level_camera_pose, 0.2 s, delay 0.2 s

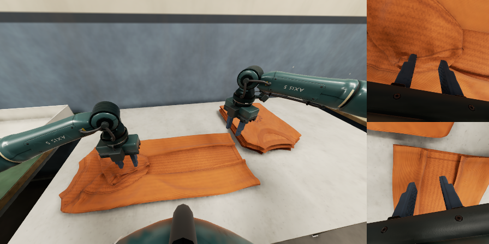R 205 331 377, 0 100 -1, 47 -1 -88, 40. L -198 388 255, -1 100 0, 99 1 15, 39. Base. Head 0 38. Camera 1251, 0 61 79, 100 0 0
R551583344500600499547499412040 L451597314499600500599501515039 B500500500 E500500

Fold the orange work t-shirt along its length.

R552584347500600499568499427040 L456591311499600500599501515039
